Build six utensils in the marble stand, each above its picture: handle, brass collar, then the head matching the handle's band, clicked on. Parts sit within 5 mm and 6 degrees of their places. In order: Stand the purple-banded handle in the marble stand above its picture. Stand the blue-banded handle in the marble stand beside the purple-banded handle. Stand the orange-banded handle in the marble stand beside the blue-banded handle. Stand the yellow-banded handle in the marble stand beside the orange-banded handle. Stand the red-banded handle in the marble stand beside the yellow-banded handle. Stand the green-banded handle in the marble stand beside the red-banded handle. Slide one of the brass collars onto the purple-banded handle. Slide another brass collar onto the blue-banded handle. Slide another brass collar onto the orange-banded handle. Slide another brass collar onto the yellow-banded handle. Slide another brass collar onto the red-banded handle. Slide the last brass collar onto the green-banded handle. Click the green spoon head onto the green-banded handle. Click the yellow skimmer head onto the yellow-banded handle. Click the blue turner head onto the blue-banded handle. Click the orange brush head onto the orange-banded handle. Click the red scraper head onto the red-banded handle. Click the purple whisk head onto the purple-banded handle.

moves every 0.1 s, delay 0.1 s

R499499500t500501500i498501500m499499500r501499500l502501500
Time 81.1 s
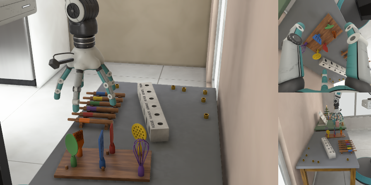C524 R463604479500600500522500597158t500410647i585472647m553573647r447573647l415472647e418453504

Rt500502500i495502501m497496501r503496501l505502501
Rt500523506i486505504m491488504r509488504l514505504
Rt500523506i486505504m491488504r509488504l514505504
Rt500523505i486504503m491488503r509488503l514504503
Rt500524502i486504502m491488502r509488502l514504502
Rt500524501i486504502m491488502r509488502l514504502
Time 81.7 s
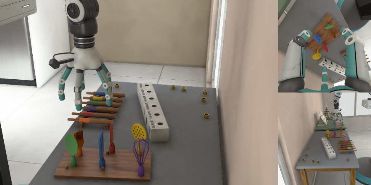C524 R463604479500600500522500597126t500434653i570477651m543560651r457560651l430477651e418453504

Rt500523499i486505501m491488501r509488501l514505501
Rt500521497i486505500m491488500r509488500l514505500
Rt500516496i486505500m491488500r509488500
Rt500512495i486505499m492488499r508488499l508502499
Rt500508495i486504498m492488498r508488498l506502498
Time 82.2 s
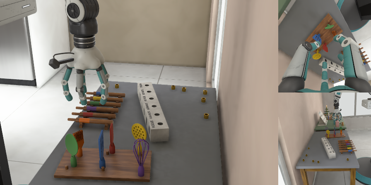C524 R463604479500600500522500597072t500470651i549484652m530542652r470542652l450484652e418453504

Ri486504497m492489497r508489497
Rt500502499i486504497m493491497r507491497l504501498
Ri487504496m495493497r505493497l504501498
Ri487504495m497495497r503495497l504501498
R498499500i487504495m498497498r502497498l504502498
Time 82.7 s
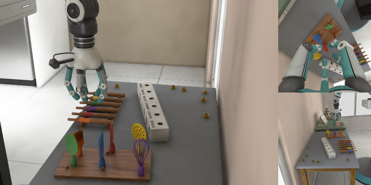C524 R463604479500600500522500597041t500478647i528491648m519526648r481526648l458486649e418453504

Ri488504494l504501498
Ri488504494
Ri488504493
Ri489504492
R499499502500499500500i489504492
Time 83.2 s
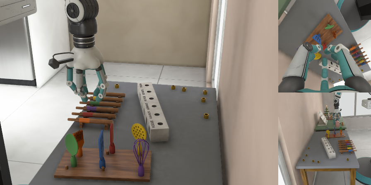C524 R463604479500600500522500597037t500478647i509497640m517523647r483523647l463488647e418453504

R498498510499496500500i490503491
R498497518498492500500i490503491
R498497520498488501500i491503490
R498497519497484501500i491503490
R498497519497482501500i492503490
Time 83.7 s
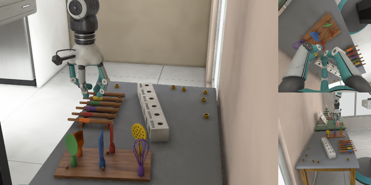C524 R462603485499600498511503599037t500478647i494502626m517523647r483523647l463488647e418451508

R498497518497482501500i493503489
R498498518497482502500i493502489
R498497518497482502500i494502489
R498497518497482501500i495502489
R498497518497482501500i497501491
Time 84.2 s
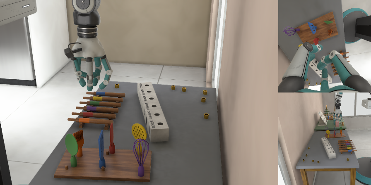C524 R462602495498600491476509597037t500478647i482506610m517523647r483523647l463488647e419448516

R498498518497482501500i498500493
R498498518498482501500i499500494
R498497518498482501500i500500495
R498497518497482501500i500500495
R498498517497482501500i501500496
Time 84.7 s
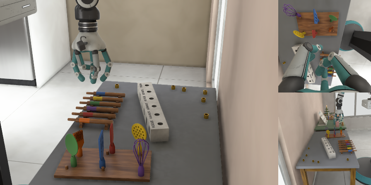C524 R461601506501599485444513582037t500478647i479507598m517523647r483523647l463488647e418446523

R497498517498482501500i501500496
R498497517498482500500
R498497517497482500500i500500499
R497498518497482501500
R498498518498482501500
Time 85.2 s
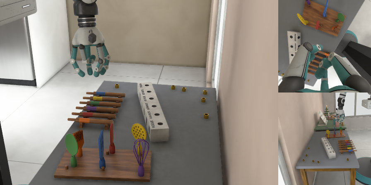C524 R460599516506598480419516557037t500478647i480507593m517523647r483523647l463488647e417445530

R498497517498482501500
R497497517498482501500
R497497517497482501500
R498498517497481500500
R498498517498481500500
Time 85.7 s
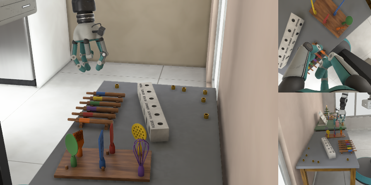C524 R460598526511597478404516524037t500478647i480507593m517523647r483523647l463488647e415443537

R497497517498482501500
R497497517498482501500
R498497517498482501500
R498498517497482501500
R498498517497482500500
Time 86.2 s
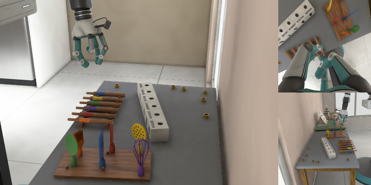C524 R459597536517596478402515489037t500478647i480507593m517523647r483523647l463488647e412442542

R497497517498482500500
R497497517498482501500
R497498516498482501500
R498498517498482500500
R498497517498482500500
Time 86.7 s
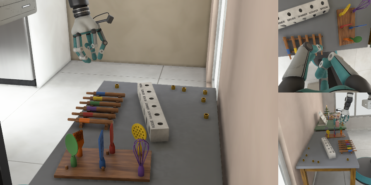C524 R459596546523595480412512455037t500478647i480507593m517523647r483523647l463488647e410441547

R498497517497482501500
R498497517497482501500
R498497517498482500500
R498497516498482500500
R498498516498482501500
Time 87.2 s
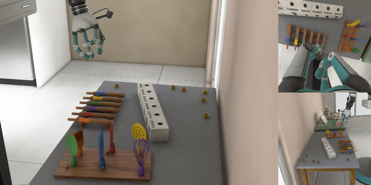C524 R458595556529594484433509426037t500478647i480507593m517523647r483523647l463488647e407441551

R498498517498482501500
R498497517497481500500
R498497517497481500500
R497497516498482500500
R498498515498484500500
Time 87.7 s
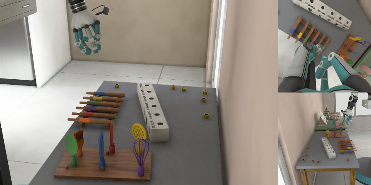C524 R458594566533594490463503407037t500478647i480507593m517523647r483523647l463488647e405440555

R498498514498486500500
R499498511499489500500
R499498507499493500500
R499499503500496500500
hold
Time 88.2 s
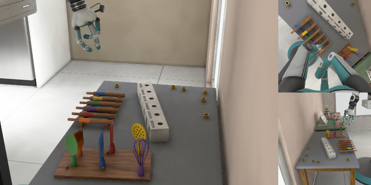C524 R457593573534594495486500401037t500478647i480507593m517523647r483523647l463488647e403440557

R499499499
hold
hold
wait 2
R499499498
hold
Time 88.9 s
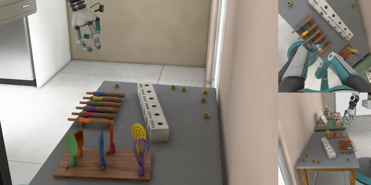C524 R457593573534594496487500401037t500478647i480507593m517523647r483523647l463488647e403440557

hold
R499500499
R499501499
R499505499e500506501
R499510499e500511500
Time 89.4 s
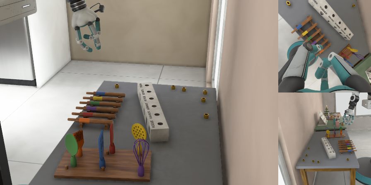C524 R457594573534594496487500401037t500478647i480507593m517523647r483523647l463488647e403440556

R499515499e499516500
R499519499e500520501
R499523499e503523502
R499525499e505524504
R499523499e503522502
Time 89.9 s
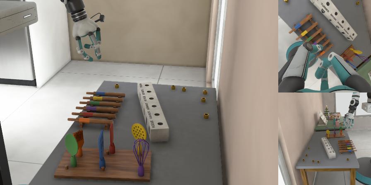C524 R457605573534594496487500401037t500478647i480507593m517523647r483523647l463488647e404449557

R499520499e500521501
R499518499e499520500
R499519499e500520501
R499519499e500520501
R499519499e500520501
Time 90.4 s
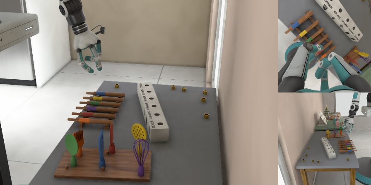C524 R457616573534594496487500401037t500478647i480507593m517523647r483523647l463488647e405461557

R499518499e500520500
R499519499e500520501
R499519499e500520501
R499519499e500520501
R499519500e500520501
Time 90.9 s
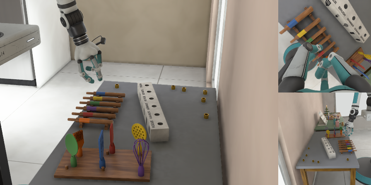C524 R457627573534594496487500401037t500478647i480507593m517523647r483523647l463488647e405472557

R499519500e500520501
R499518499e499519500
R499518499e499520500
R499519499e500520500
R499519499e500521501
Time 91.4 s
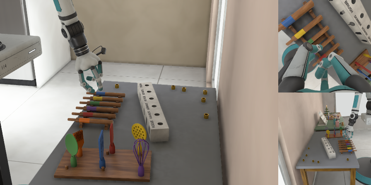C524 R457638573534594496487500401037t500478647i480507593m517523647r483523647l463488647e404483557

R499519499e500520500
R499516499e497518499
R499510499e495514498
R499505499e497508499
hold
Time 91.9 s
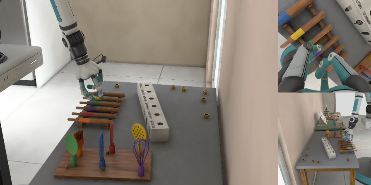C524 R457647573534594496487500401037t500478647i480507593m517523647r483523647l463488647e403493556

hold
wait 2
Rl507503501
Rl506502501
Rl512504496
Rl513504495
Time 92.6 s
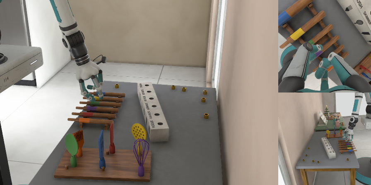C524 R457647573534594496487500401037t500478647i480507593m517523647r483523647l467489647e403493556

Rl512504495
Rl512504494
Rl512504493
Rl511504493
Rl510503494
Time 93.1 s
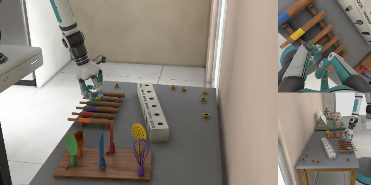C524 R457647573534594496487500401037t500478647i480507593m517523647r483523647l486495639e403493556

Rl509503495
Rl508503495
Rl508503495
R499500499l508502495
R500506495500501500500l508502495
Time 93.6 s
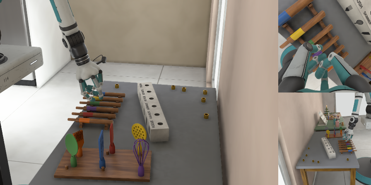C524 R457647573534594496487500401037t500478647i480507593m517523647r483523647l499500631e403493556

R500514491l507502495
R500519492l507503494
R500520496500501500500l507503494
R500517498l507502494
R499514499500500500500
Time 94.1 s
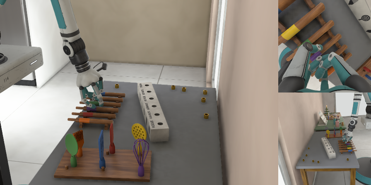C524 R457655570534594495486500401037t500478647i480507593m517523647r483523647l510504623e410498559

R499512499l503501497
R499510499
R499505499
hold
hold
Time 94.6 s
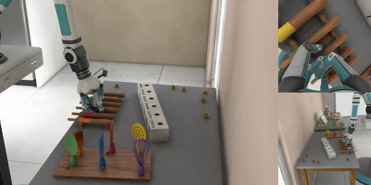C524 R457661570534594495486500401037t500478647i480507593m517523647r483523647l513504621e416503562

Rt500506500m496495501r504495501
hold
Rm496495501r504495501
Rm496495500r503495500
Rm496495500r503495500
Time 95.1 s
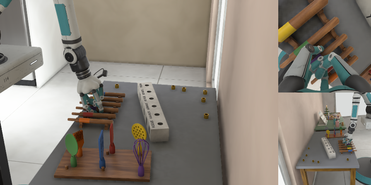C524 R457661570534594495486500401026t500483647i480507593m514519648r487519648l513504621e416503562

Rm497495500r504495500
Rm497495500r504495500
Rt500502499m498494500r503495500
Rt500503497m498494499r503495499
Rt500506495m498493499r503494499
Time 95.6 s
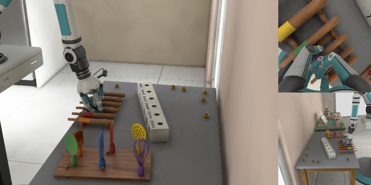C524 R457661570534594495486500401019t500483647i480507593m510515650r490514649l513504621e416503562

Rt500507495m497492498r503493498
Rt500510494m498492498
R499498500
R499490500
R500482500
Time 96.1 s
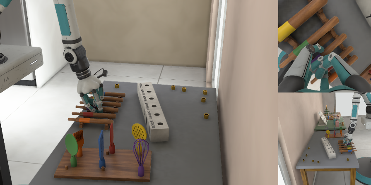C524 R457661570534594495486500401016t500485645i480507593m509515651r491512650l513504621e415503562

R504481504501504498500t500503497
R509485509503509497500t500501498
R510489510504513496500t500501498
R509491508505516494500t500503497
R508492508505517493500t500506496
